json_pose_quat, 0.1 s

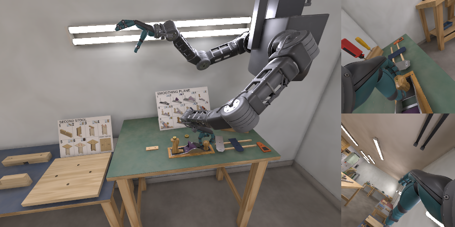R 720 126 651, 75 35 -57, 52 24 82, 96, tips 15 -12 123, 21 106 124, 4 106 125, -13 107 122. L 327 125 50, -2 1 -100, 95 32 -1, 45, tips 15 -16 124, 23 -77 125, 6 -77 125, -10 -40 66. Base. Camera 436 903 680, 11 -87 -47, -99 -10 -5
{"right": {"position": [0.720, 0.126, 0.651], "rotation": [0.250, 0.477, 0.747, 0.391], "gripper": 0.096, "thumb": [0.015, -0.012, 0.123], "index": [0.021, 0.106, 0.124], "middle": [0.004, 0.106, 0.125], "ring": [-0.013, 0.107, 0.122]}, "left": {"position": [0.327, 0.125, 0.050], "rotation": [0.009, -0.583, -0.812, 0.002], "gripper": 0.045, "thumb": [0.015, -0.016, 0.124], "index": [0.023, -0.077, 0.125], "middle": [0.006, -0.077, 0.125], "ring": [-0.010, -0.040, 0.066]}, "base": [0.000, 0.000, 0.000]}

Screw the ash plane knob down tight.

{"right": {"position": [0.720, 0.127, 0.651]}, "left": {"position": [0.326, 0.126, 0.051], "rotation": [0.008, -0.361, -0.932, 0.004]}}
